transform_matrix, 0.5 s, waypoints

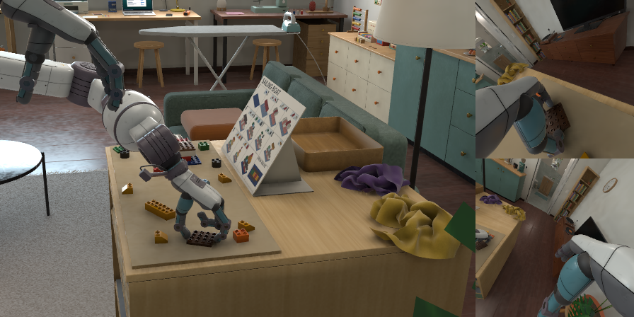R 631 -366 486, -1 0 -100, 100 0 -1, 119, tips 21 -14 152, 30 130 154, 6 130 155. L 810 65 19, 0 1 -100, -98 20 0, 38, tips 22 -18 143, 23 -98 144, 9 -54 93. Base. Camera 909 -1314 736, -1 94 -35, 100 2 2
right matrix: -0.005 1.000 -0.008 0.631 1.000 0.005 -0.005 -0.366 -0.005 -0.008 -1.000 0.486; gripper: 0.119; thumb: 0.021 -0.014 0.152; index: 0.030 0.130 0.154; middle: 0.006 0.130 0.155
left matrix: -0.197 -0.980 0.002 0.810 -0.980 0.197 0.012 0.065 -0.012 0.001 -1.000 0.019; gripper: 0.038; thumb: 0.022 -0.018 0.143; index: 0.023 -0.098 0.144; middle: 0.009 -0.054 0.093
base: 0.000 0.000 0.000

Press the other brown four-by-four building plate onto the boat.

right matrix: -0.005 1.000 -0.009 0.632 1.000 0.005 -0.005 -0.366 -0.004 -0.009 -1.000 0.486
left matrix: -0.197 -0.980 0.003 0.810 -0.980 0.197 0.012 0.065 -0.012 -0.001 -1.000 0.017; gripper: 0.029; thumb: 0.024 -0.024 0.133; index: 0.025 -0.092 0.135
